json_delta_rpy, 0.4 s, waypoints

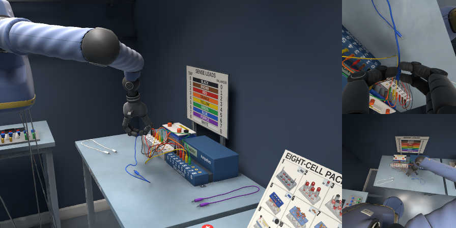R 601 -311 172, 14 15 -98, -77 64 -1, 2, tips 0 -14 159, 15 9 161, -15 12 161. Base. Camera 89 -1854 690, 39 89 -25, 91 -41 -2

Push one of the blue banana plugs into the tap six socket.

{"arm": {"position": {"x": 24.0, "y": 28.8, "z": 20.5}, "rotation": {"roll": 15.5, "pitch": 3.8, "yaw": -37.0}, "grip": 0.00, "thumb": {"thumb_x": 0.0, "thumb_y": 10.0, "thumb_z": -6.0}, "index": {"index_x": 0.0, "index_y": -8.0, "index_z": -4.0}, "middle": {"middle_x": 0.0, "middle_y": -9.0, "middle_z": -4.0}}, "base": {"forward": 0.1, "left": 0.1, "turn_left": 0.0}}
